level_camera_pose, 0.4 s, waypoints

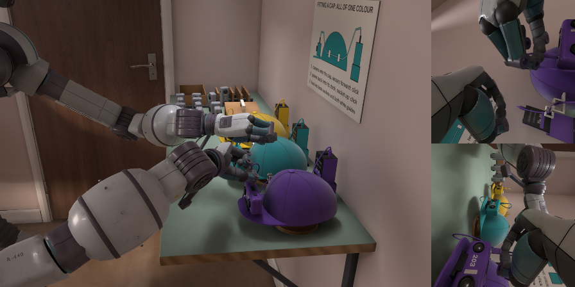R 105 439 851, 84 48 26, -17 -21 96, 0, tips 24 48 133, 28 66 135, 9 54 88. L 164 389 957, 92 37 16, -37 62 70, 0, tips 24 -50 133, 29 -66 135, 8 -55 85. Base. Camera 573, 0 39 92, 100 0 0
R526610463584548526483479596000t500500500i500500500m500500500 L541597489592537516463562570000t500500500i500500500m500500500 B500500500

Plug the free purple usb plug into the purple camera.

R526611462588547499513479597000t501508496i501492497m500500493 Lt501499498i500501500
